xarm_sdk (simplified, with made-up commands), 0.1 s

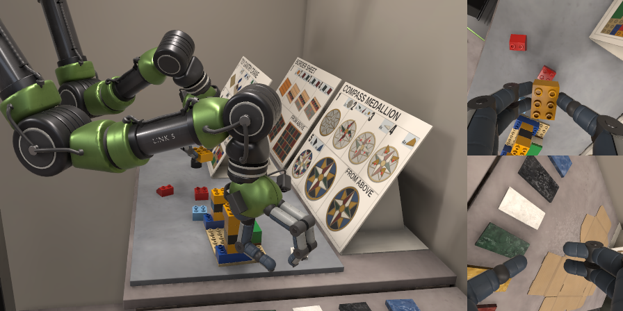R 652 -413 106, 46 -39 -80, 62 -51 60, 40, tips 0 -29 129, 12 28 130, -12 28 131. L 491 14 134, -2 -2 -100, 83 56 -3, 25, tips 0 21 144, 12 -21 146, -12 -21 146. Base. Camera 568 -1005 495, 0 94 -34, 100 1 3
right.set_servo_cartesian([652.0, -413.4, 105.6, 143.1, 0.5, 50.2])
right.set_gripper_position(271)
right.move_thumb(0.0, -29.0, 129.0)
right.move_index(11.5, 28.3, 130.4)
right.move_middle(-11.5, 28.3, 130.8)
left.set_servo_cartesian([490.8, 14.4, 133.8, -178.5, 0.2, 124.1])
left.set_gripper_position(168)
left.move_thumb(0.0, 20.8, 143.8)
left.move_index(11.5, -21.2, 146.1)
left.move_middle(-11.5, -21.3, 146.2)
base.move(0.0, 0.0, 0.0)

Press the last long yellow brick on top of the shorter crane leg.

right.set_servo_cartesian([640.6, -430.9, 96.4, 143.2, 4.4, 68.2])
right.move_thumb(0.0, -29.7, 129.1)
right.move_middle(-11.5, 28.4, 130.9)
left.set_servo_cartesian([518.6, -61.7, 143.1, -178.3, 0.8, 115.1])
left.set_gripper_position(67)
left.move_thumb(0.0, -9.0, 129.1)
left.move_index(11.5, 4.8, 135.0)
left.move_middle(-11.5, 4.7, 135.2)
